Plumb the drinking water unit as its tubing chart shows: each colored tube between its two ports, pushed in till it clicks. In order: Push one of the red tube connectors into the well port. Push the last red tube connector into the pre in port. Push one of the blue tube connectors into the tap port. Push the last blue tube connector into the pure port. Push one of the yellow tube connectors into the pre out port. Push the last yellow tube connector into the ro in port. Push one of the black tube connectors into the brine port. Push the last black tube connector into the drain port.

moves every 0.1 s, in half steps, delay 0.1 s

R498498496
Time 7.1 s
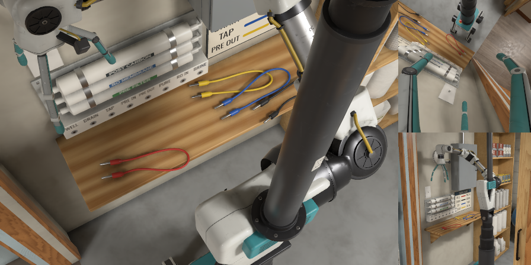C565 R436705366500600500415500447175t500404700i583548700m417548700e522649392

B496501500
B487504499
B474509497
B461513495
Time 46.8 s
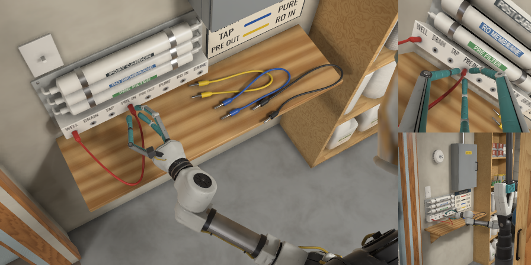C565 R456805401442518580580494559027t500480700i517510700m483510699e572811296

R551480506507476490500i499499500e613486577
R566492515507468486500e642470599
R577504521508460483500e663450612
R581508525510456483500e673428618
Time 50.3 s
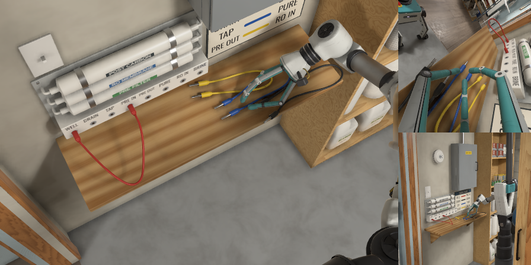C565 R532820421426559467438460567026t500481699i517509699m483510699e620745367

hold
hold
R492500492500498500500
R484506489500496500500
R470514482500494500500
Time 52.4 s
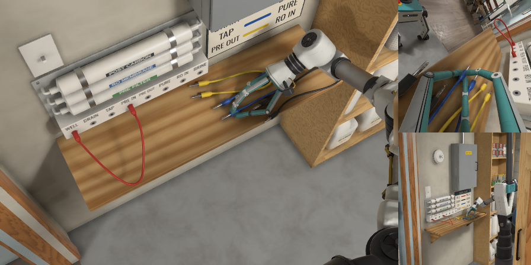C565 R524828417428559463435460564010t500488699i507504698m490508699e613750368

R498492496
R498484496
R498476496t500506499i496498499m508493497
R501468497t500505499i498499500m506494498
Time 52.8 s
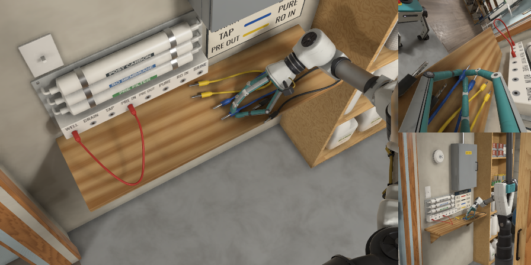C565 R524827416428559463435460564010t500487699i507504698m490508699e613750367

R501466497
R499470498t500505498i497499499
R498478496m507493497
R498486496
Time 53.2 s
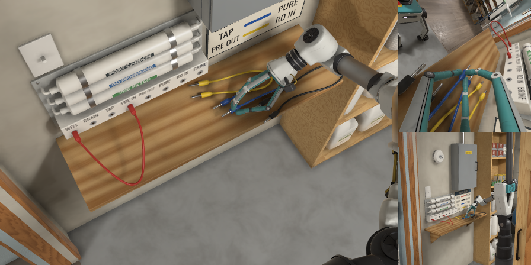C565 R524822417428559463435459564010t500487699i507504698m489508700e616747368

hold
hold
hold
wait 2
R490494493500502500500
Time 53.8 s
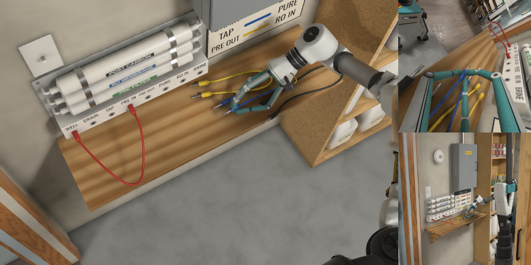C565 R524821417428559463435460564010t500487699i507504698m489508700e616747368

R479490487500504500500
R460484478500506500500
R441476469498508501500
R422470462498510501500
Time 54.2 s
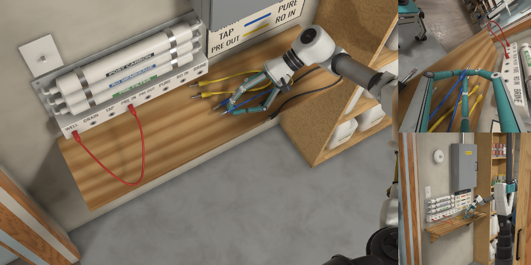C565 R521820415427559465436460565010t500487699i507504698m489508700e617746367

R408466455496514502500
R400464452496520502500
R399462451495526502500
R401462450493532503500
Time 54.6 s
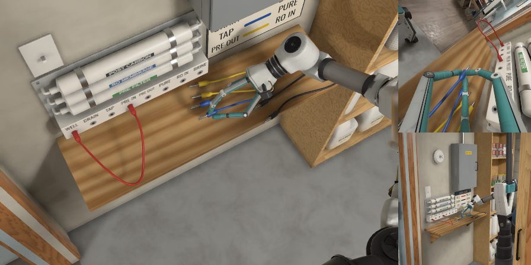C565 R506815409424558470442461571010t500487699i507504698m489508700e618745367

R403464449493538503500
R403466449491544504500
R406466450491548504500e507484501
R411466452489548505500i499498499e496470511
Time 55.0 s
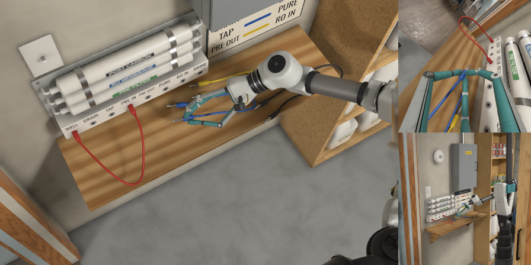C565 R489810402418556484459464584010t500487699i507504698m489508700e621743367

R418466453489548505500e485452520
R426470456489548505500e469436529
R435474461489550505500
R442476467491550504500
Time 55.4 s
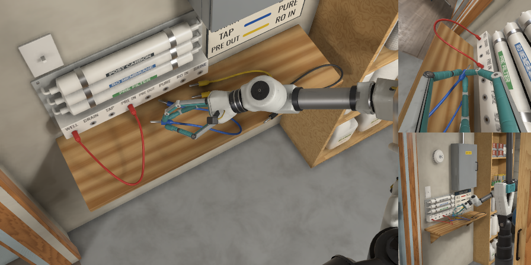C565 R476805396415553503484469594010t500487699i508503698m489508700e618736370

R447480469490550502500
R449482470490550502500i498500500m507494497e444486521
R449482470490550502500e447514515
R449482468490550502500e443540510
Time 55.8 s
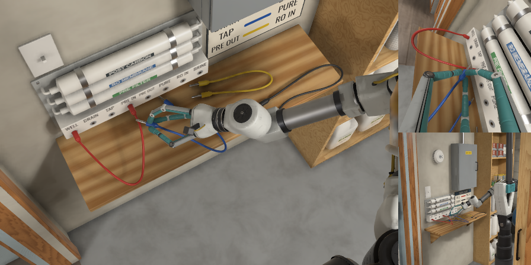C565 R467802393418552523511475596010t500487699i508504698m490508700e609727375

R447482469490550502500t500506498i496498499m508493497e434560505
R449488468489550500500t500507498i495498498m509492496e428576499
R449492470490550502500t500508498i494497498m510491496e422592491
R453500473490550502500i495497498e416606483
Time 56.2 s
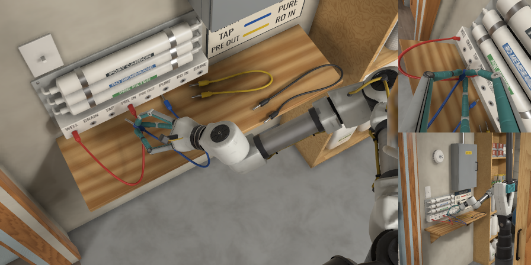C565 R459800389426553541537481591010t500487699i507504698m490508700e599735376

R456508476490550502500m510491495e411614472
R460516478492550501500e409614464
R463520481493548503500e411604456
R468520486493540503500e422586458
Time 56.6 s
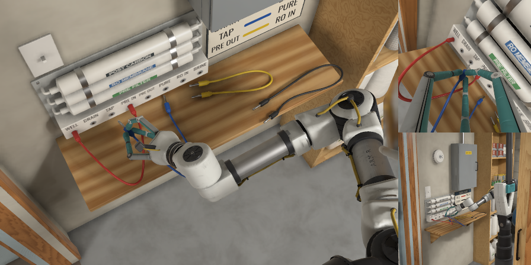C565 R452802387439556556561487579009t500487699i507503698m490508699e584752373

R474516490495532502500e437568462
R482512495496522502500t500505498i498500500m505493497e458550470
R490508498498514501500e477536477
Rm505492497e491522484
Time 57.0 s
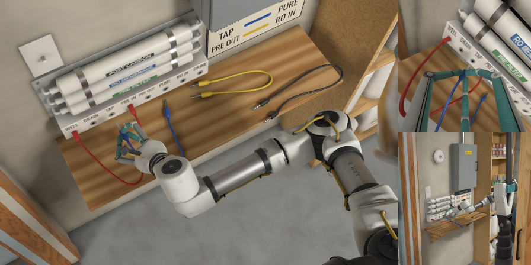C565 R449805386449557564573490567010t500487699i507503698m490508699e573764366

R497500499i496499498m507493497
hold
hold
hold
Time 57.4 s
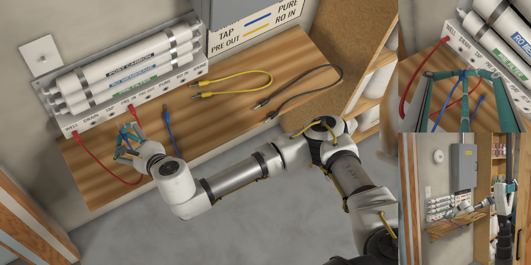C565 R449805386450557565575490566010t500487699i507504697m490508699e571767364

hold
hold
hold
R496496502
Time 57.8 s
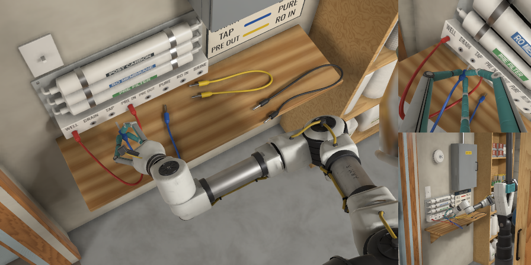C565 R449805386450557565575490566010t500487699i507504697m490508699e571767364

R493496505
R492494508e497504497
R491494510499502498500e496508495
R491494510
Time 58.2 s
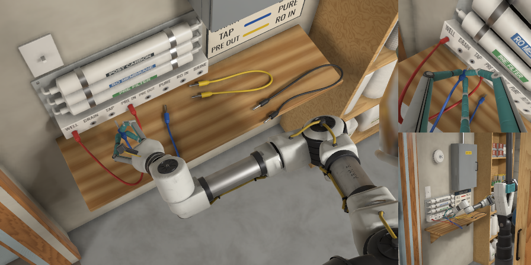C565 R448805388450557565575490566010t500487699i507504697m490508699e571767364

R491496510
R491496509
R491496510500502500500e496506495
R491496510e495508493
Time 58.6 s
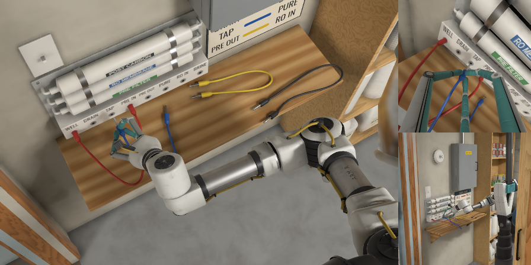C565 R446805390451558565575490565010t500487699i507504697m490508699e570768364

R491498510497502499500e496514491
R493502510e498516490
R493504510e501520487
R495508509e502522484
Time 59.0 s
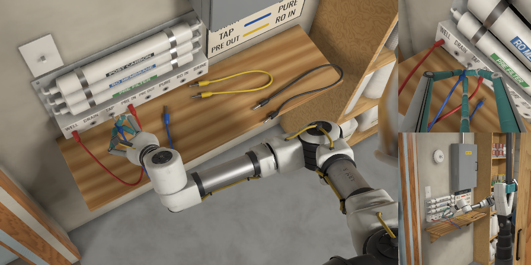C565 R445805392452559565576491565010t500487699i507504697m490508699e569769362

R494504507e500522485
R492500508e500520485
R492496508e498518486
R493496510e498516486
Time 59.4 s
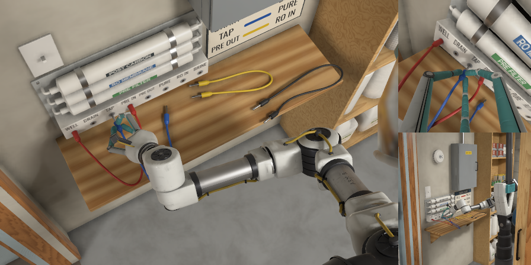C565 R444806393452559565576491565010t500487699i507504697m490508699e568773360

R493496510e496516486
R493498510e496518486
R494496507e498514490
hold
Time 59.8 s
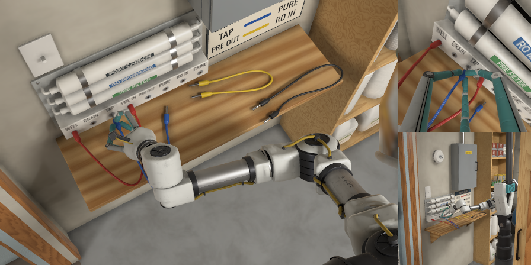C565 R443806395452559565576491565010t500487699i506504697m489508699e567776357

R497498503503500501500t500507498i497498499m510493496
Rt500508498i496497499m511493496
Rm512492496
hold
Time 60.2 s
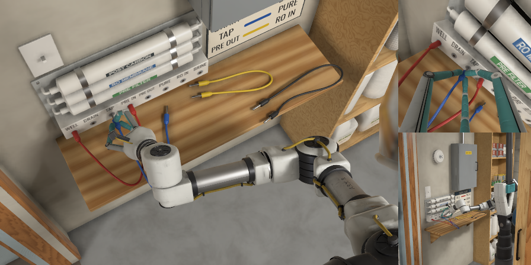C565 R443805395451559565575491565009t500487699i506503697m489508699e567777356

R499498498
hold
hold
hold
R499498498
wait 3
R499498498503500501500t500507498m509493496e501508493
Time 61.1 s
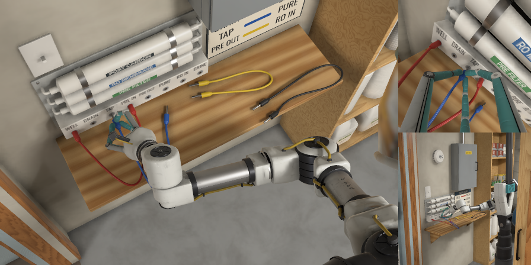C565 R443805395451558565576491565009t500488699i506503697m490508700e567777356

R499500498508502503500t500503499i498499499m504497498e503520483
R502504495517504510500t500499500i501500500m499500500e508542464
R506510489526506515500i501501500m499500500e515560445
R511514475535508520500t500498500i502501500m499501500e523574429
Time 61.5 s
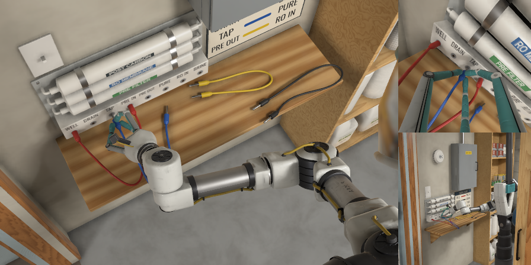C565 R443806395451553569577489563011t500486699i506503697m489509700e568780354

R514518468540508522500t500498500i503502500m498501500e525576419
R515518465540508522500t500497500i503502500m497502500e524572417
R511516471538506521500m496502500e520560421
R506510480529504516500i503502501m496501500e512546438
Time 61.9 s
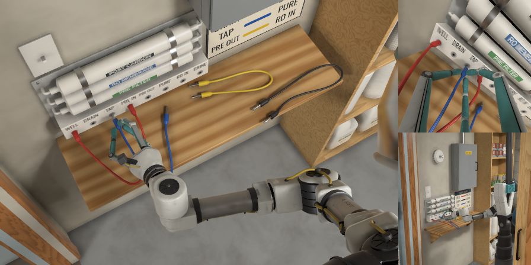C565 R446807392449533580581486557017t500483699i509505697m487510700e571792342

R502508486520502511500t500502500i502501502m501496500e506530454
R499502494t500504500i500500502m503495500e501520469
Rt500504500m504496500e500514476
R498498501t500504500i497498500m505497500e497514479
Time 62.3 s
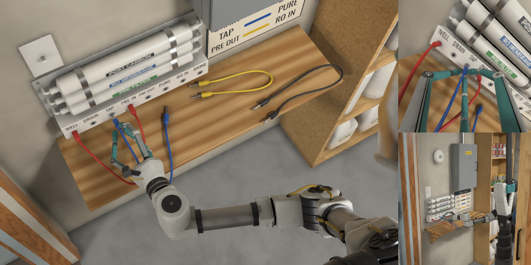C565 R446807391449521583583485555015t500485699i511506699m488507700e572798333

Rt500504500i497498500e497512479
R496498502t500502499i497498499m504498499e496512480
R497498503t500507498i491495497m509495496e496510480
R495498504i491495497e494510481
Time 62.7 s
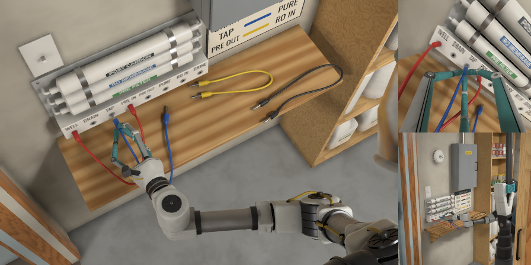C565 R446808391449521583583485554008t500489699i508505699m491505699e572800330

R494496507e494508481
R493496510e490508483
R491494515e488506483
R488496518e485506487
